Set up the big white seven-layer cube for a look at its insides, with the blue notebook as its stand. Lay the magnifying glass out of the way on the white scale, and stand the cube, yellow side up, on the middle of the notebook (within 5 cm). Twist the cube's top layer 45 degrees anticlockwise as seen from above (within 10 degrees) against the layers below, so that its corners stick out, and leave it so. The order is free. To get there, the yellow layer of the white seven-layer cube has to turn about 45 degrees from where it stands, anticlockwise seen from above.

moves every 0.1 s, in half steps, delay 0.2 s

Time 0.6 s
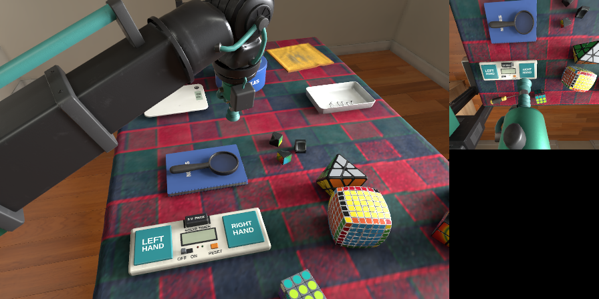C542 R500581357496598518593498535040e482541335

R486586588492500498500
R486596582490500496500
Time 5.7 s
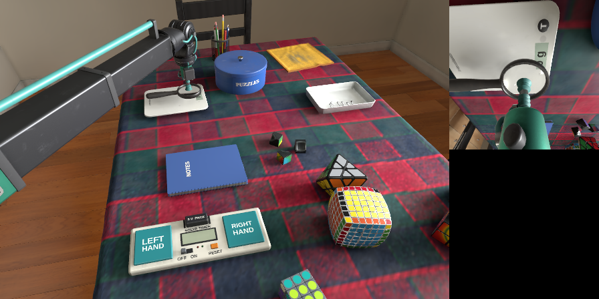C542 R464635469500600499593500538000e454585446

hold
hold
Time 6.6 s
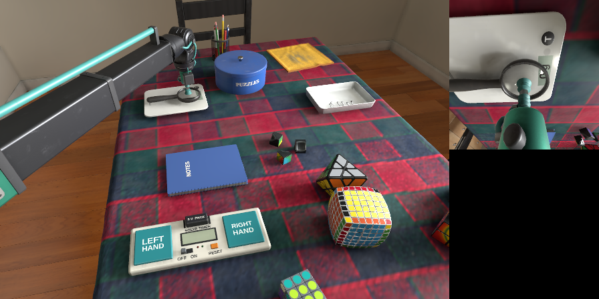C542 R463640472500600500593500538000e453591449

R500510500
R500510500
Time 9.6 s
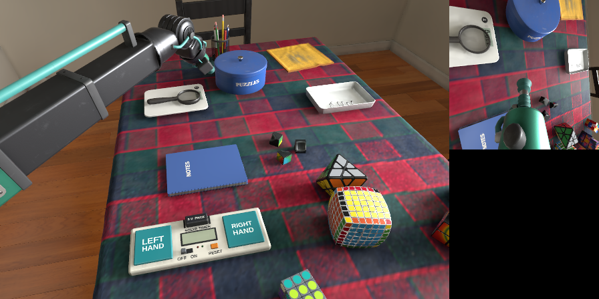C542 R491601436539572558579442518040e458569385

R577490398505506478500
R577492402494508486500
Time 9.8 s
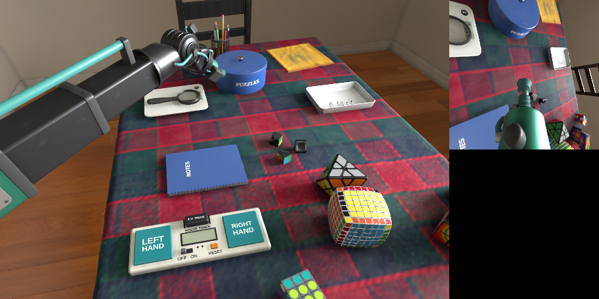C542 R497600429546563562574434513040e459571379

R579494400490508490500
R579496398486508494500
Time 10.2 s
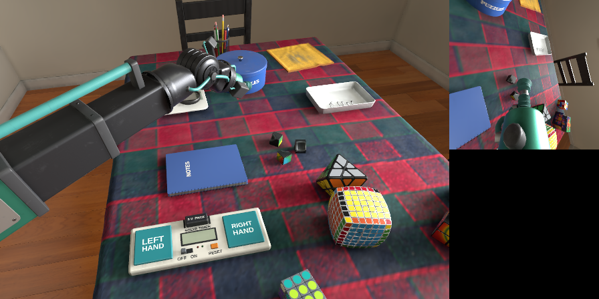C542 R516598404557558558565425510040e472571357

R574502406465506521500
R572504408463506529500
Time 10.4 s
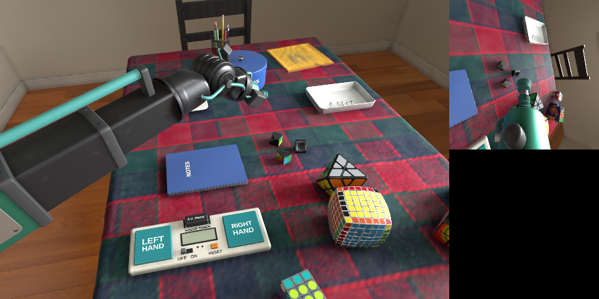C542 R522598395559561553565426513040e475570353

R570508406461504535500
R568510410463502537500
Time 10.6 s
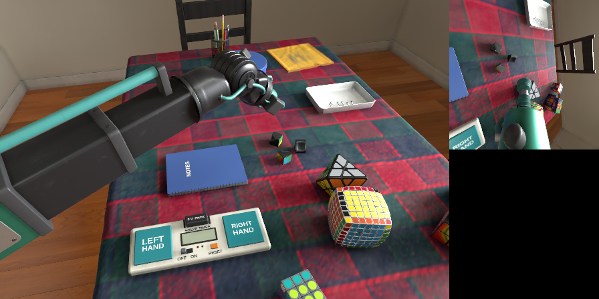C542 R530598385555571544571433521040e484566349

R570512410465502537500
R570518410469502539500
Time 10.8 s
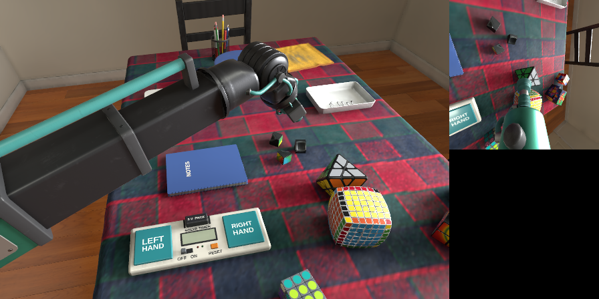C542 R540599372542586529581450530040e502560344

R570524410473500541500
R570534410475500539500
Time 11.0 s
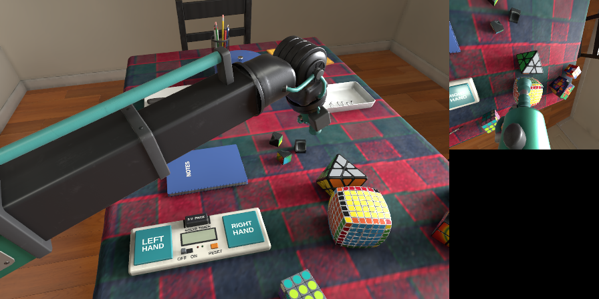C542 R546600365533592520586462534040e509559342

R564546418479500533500
R554560429487500522500
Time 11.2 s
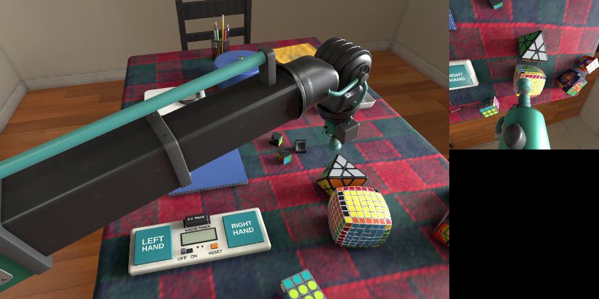C542 R555603352514599508591484537040e529560336

R537564449494500512500
R519558472
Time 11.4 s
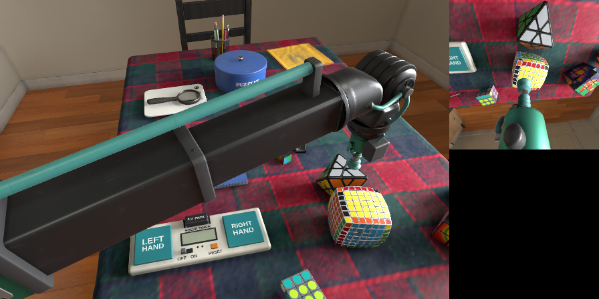C542 R561608345505600503592495538040e536562334

R508544490
R502524498
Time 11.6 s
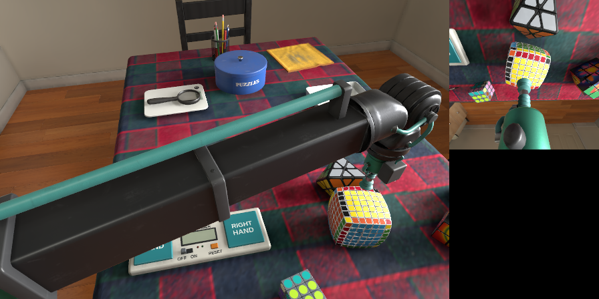C542 R565615339500600500592500538040e542568330

hold
hold
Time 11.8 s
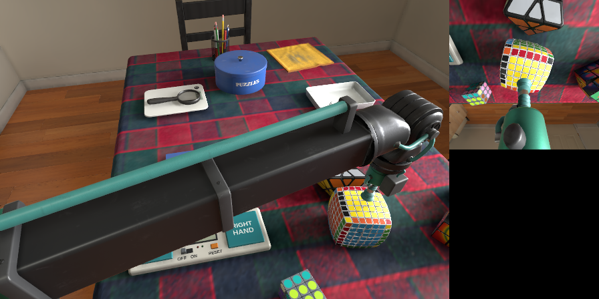C542 R566621338499600500592501538040e543573329

R500500502500500500460
R500506502
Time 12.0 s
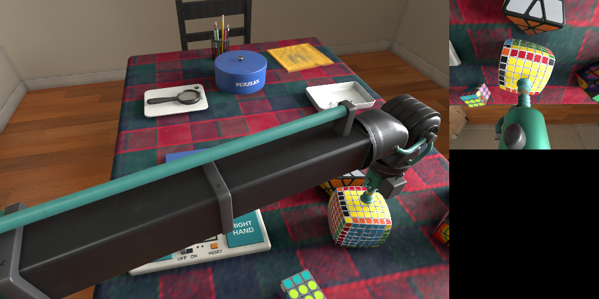C542 R566621338500600500592500538040e543573329

R500510500
R500512500
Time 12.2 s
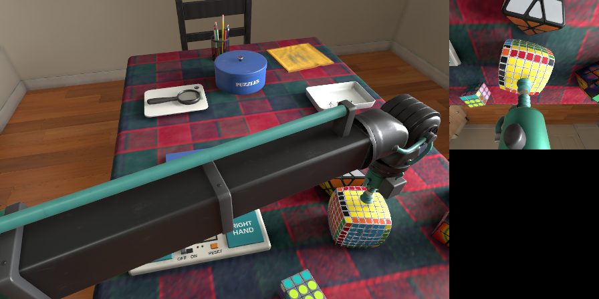C542 R566621338499600500592501538040e543574329

R500512500
R500512500
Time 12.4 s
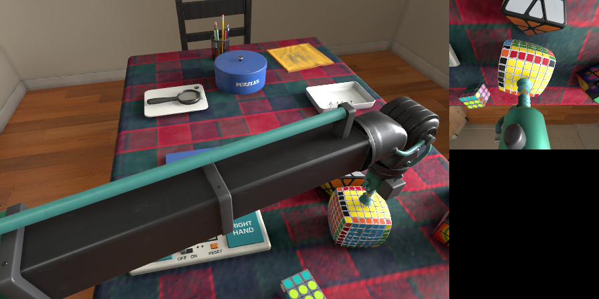C542 R566622338499600500592501538000e543574329

R500510500
R500510500
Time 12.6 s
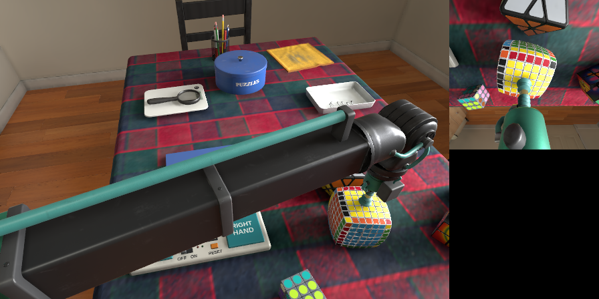C542 R566624338499600500592501538000e543576329

R500496500
hold
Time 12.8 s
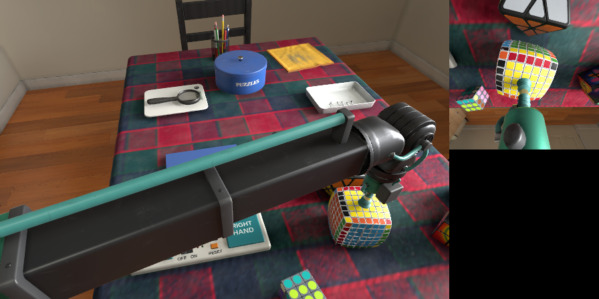C542 R566624338500600500592500538000e543577329

hold
R498496500
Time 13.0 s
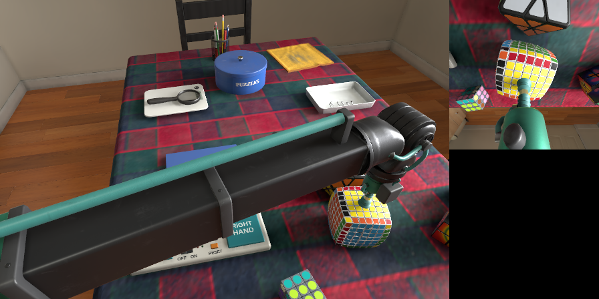C542 R566624338499600500592501538000e543576329

hold
hold
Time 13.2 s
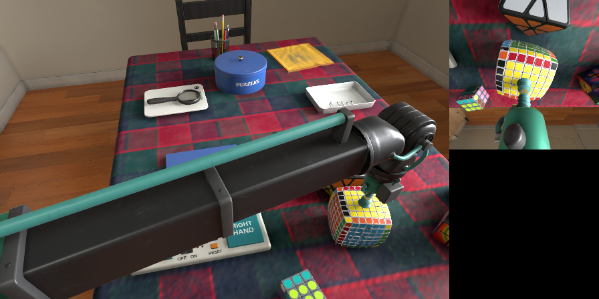C542 R566624338500600500592501538000e543576329

R500474500
R500450500
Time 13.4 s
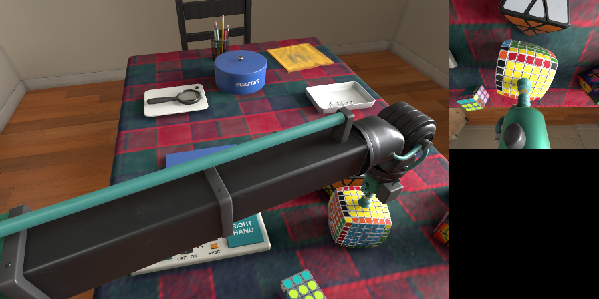C542 R566624338499600500592501538000e543576329

R496424502
R490406506
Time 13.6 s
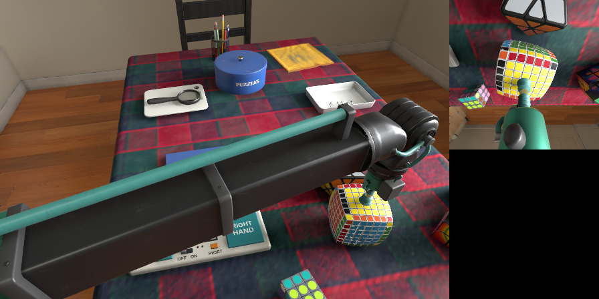C542 R566619338500600500592501538000e543572329

R470404517
R447416531
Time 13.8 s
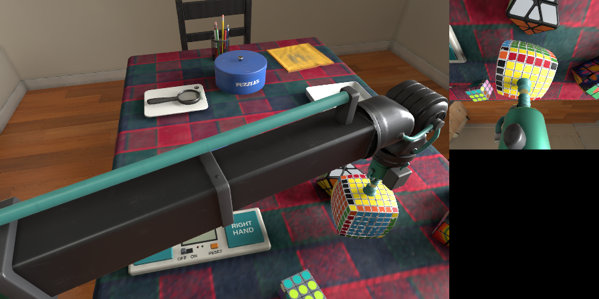C542 R565609339500600500592501538000e542563329

R425438544
R413460550
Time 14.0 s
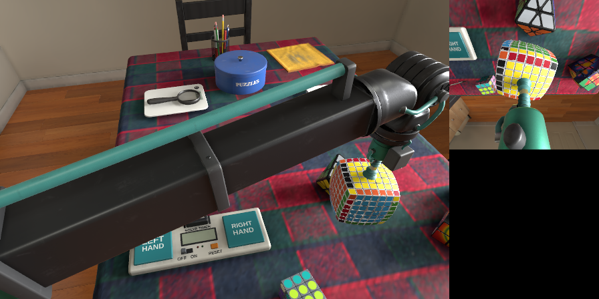C542 R560600342500600500592500538000e537555332

R409480554
R405488556
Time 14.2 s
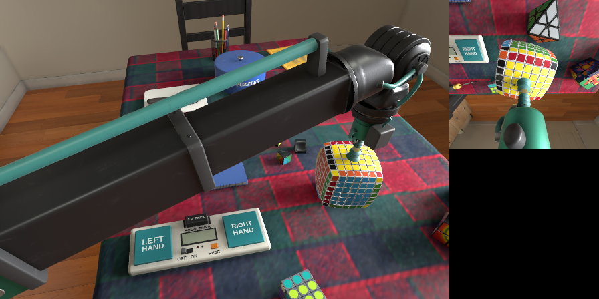C542 R553596346500600500592500538000e533553334

R405492556
R403494556
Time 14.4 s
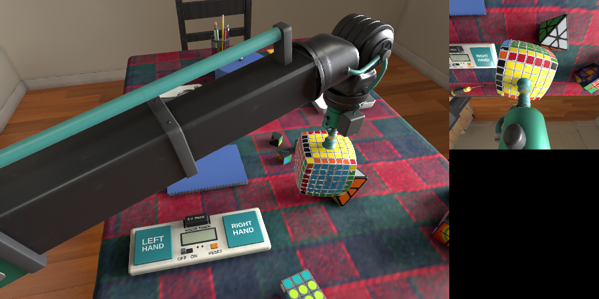C542 R540595353500600500592500538000e519550342

R405498556
R403500556
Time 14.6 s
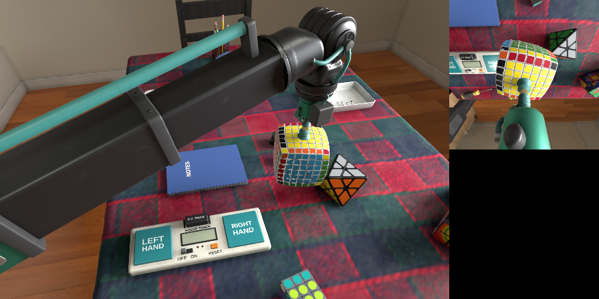C542 R529594360500600500592500538000e509550347

R402504558
R403508556
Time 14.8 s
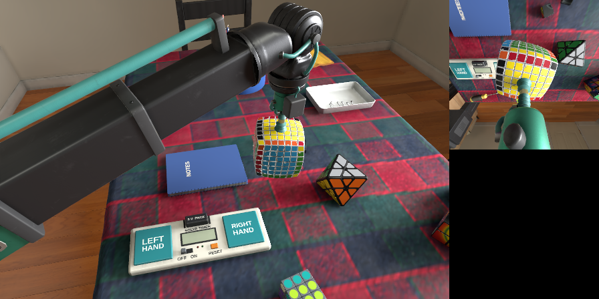C542 R519594366500600500592500538000e499550352

R405512556
R405516556
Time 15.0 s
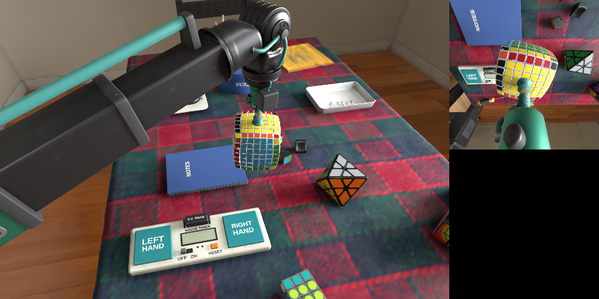C542 R508595372500600500592500538000e489551356

R407528554
R417542550
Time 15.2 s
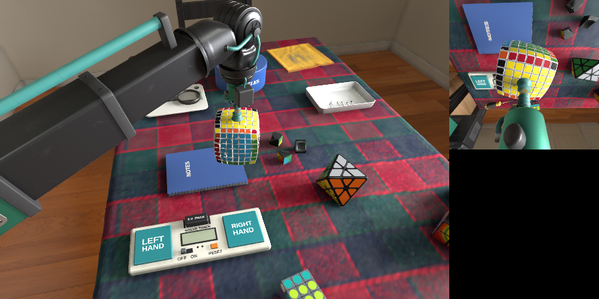C542 R498597378500600500592500538000e480553361

R433560538
R451574529
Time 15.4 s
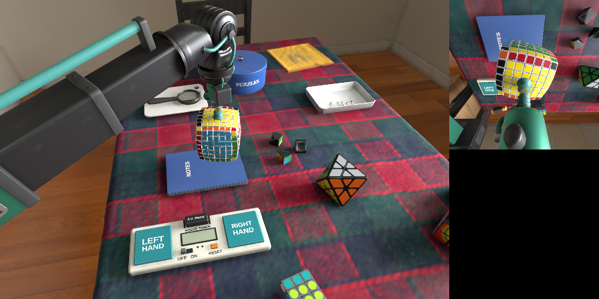C542 R489602383500600500592500538000e472557366

R476568513
R490554506
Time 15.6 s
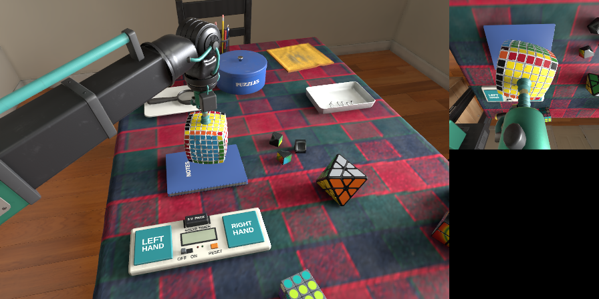C542 R483610386500600500592500538000e467564368

R498528500
hold
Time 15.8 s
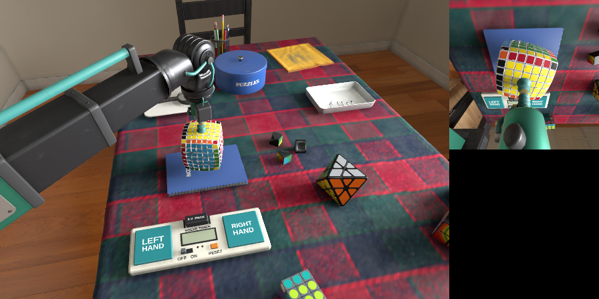C542 R482616387500600500592500538000e465570369

hold
hold
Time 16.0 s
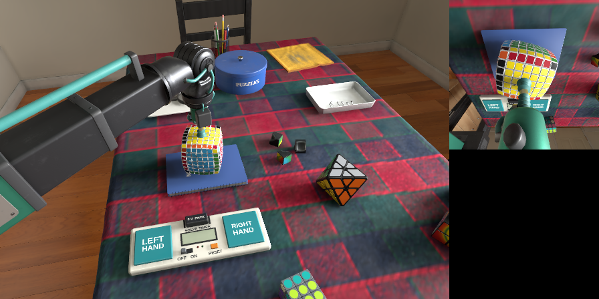C542 R482618387500600500592500538000e465571369

R500500500
R500512500
R500524500
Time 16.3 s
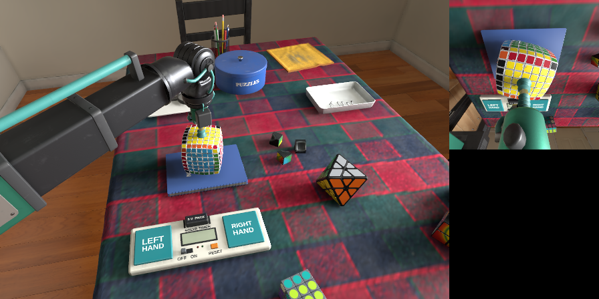C542 R482618387500600500592500538000e465571369

R500524500
R500514500
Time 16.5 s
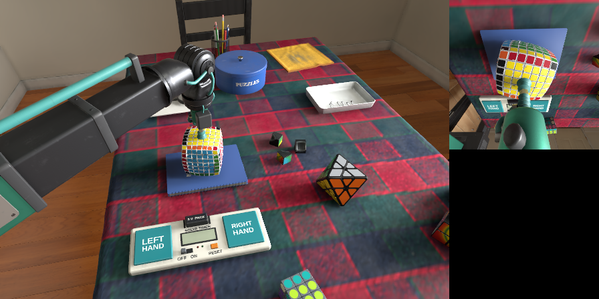C542 R482621387500600500592500538000e465573369

R500512500
hold
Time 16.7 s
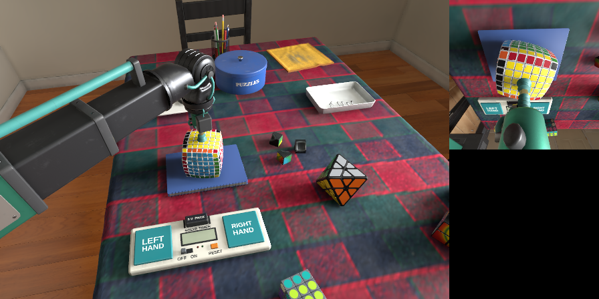C542 R482621387500600500592500538000e465574369

R502510500
hold
R500508502
hold
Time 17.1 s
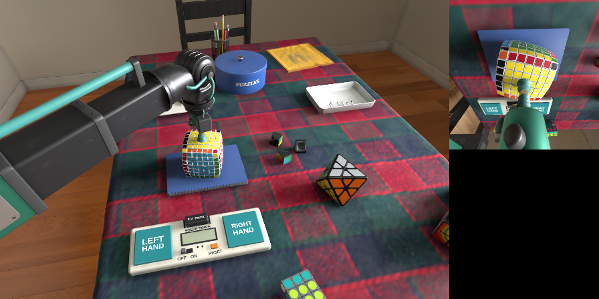C542 R482621387500600500592500538000e465574369

hold
R502508500
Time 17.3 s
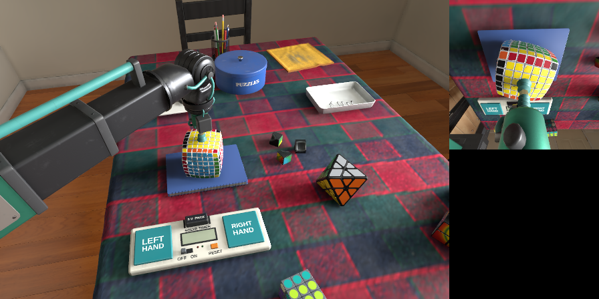C542 R482622387500600500592500538000e465574369

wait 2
R500508502500460500500
R500508502500428500500
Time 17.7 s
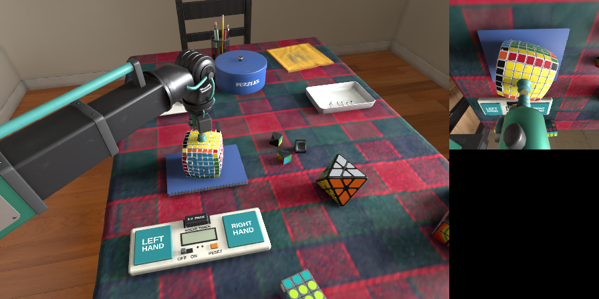C542 R482622387500600500592500538000e465575369

R500508500500458500500
R502508500500498500500
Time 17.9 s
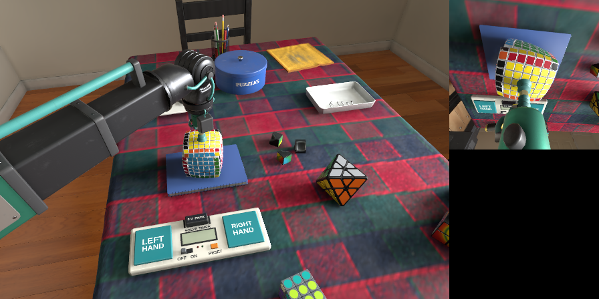C542 R482622387500600500580500560000e465575369

R502508500500476500500
R500508502500440500500
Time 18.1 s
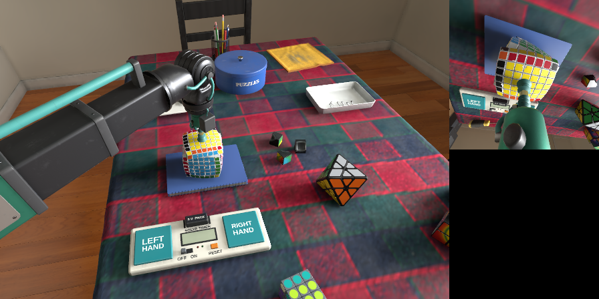C542 R482622387500600500578500563000e465575369

R500508502500462500500
R500508500500500500500
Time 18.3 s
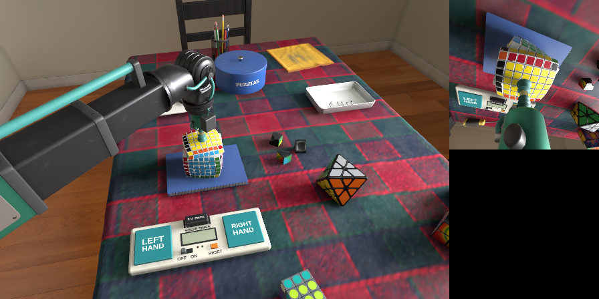C542 R482622387500600500564500577000e465575369

R500508500500476500500
R500508502500438500500
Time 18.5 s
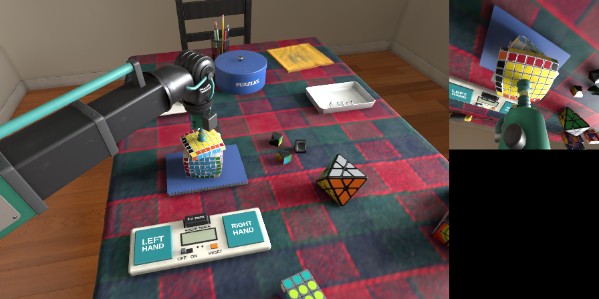C542 R482622387500600500563500578000e465575369

R500508502500462502500
R500508500500500502500
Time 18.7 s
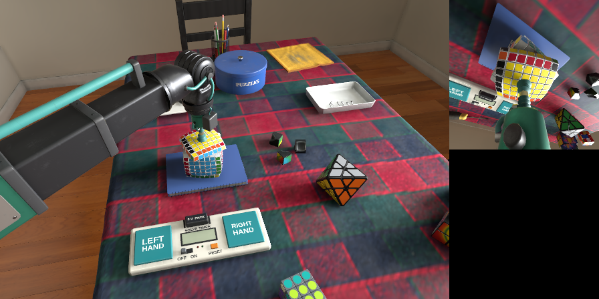C542 R482622387500600500545500589000e465575369

R500508500500476500500
R500508502500440500500
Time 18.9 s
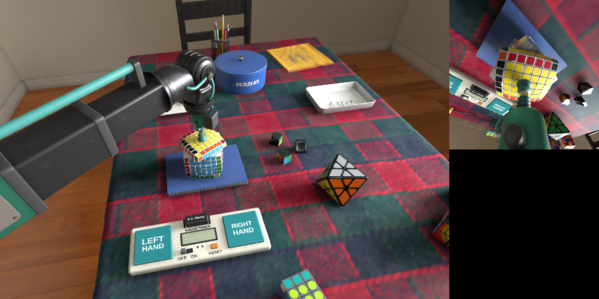C542 R482622387500600500544500590000e465575369

R500508502500462500500
R500508500500504500500
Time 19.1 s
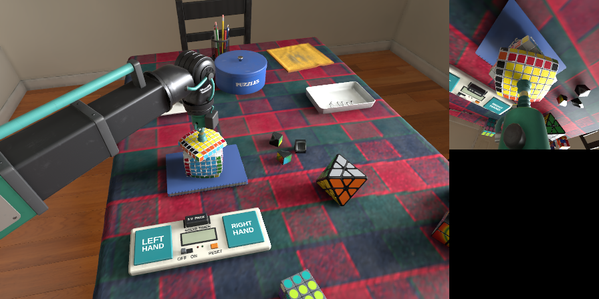C542 R482622387500600500524500597000e465575369

R500508500500516500500
hold
